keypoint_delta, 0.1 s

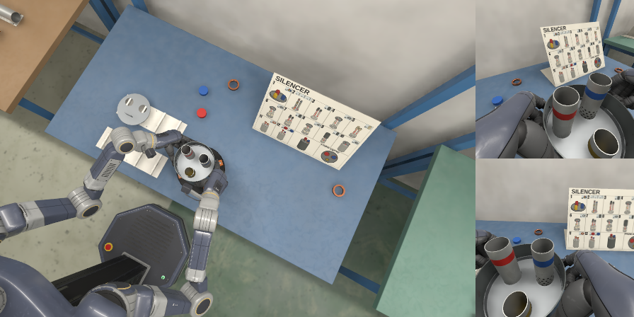R -108 1071 145, -42 83 37, 68 2 73, 68, tips 8 -9 123, 14 104 124, 6 44 69, -10 41 63, -21 40 57. L -187 1077 217, 42 81 -41, -66 -4 -75, 70, tips 7 11 122, 13 -104 124, 7 -44 65, -10 -42 60, -21 -40 54. Base. Camera 1260, 1 98 18, 100 -1 0

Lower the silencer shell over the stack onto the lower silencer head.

R491508505511500509490500488t507512503i501491502m501500497r500500497l500500498 L506504491509502511489500486t508483505i503516504m500499501r500500499l500500499 B500500500
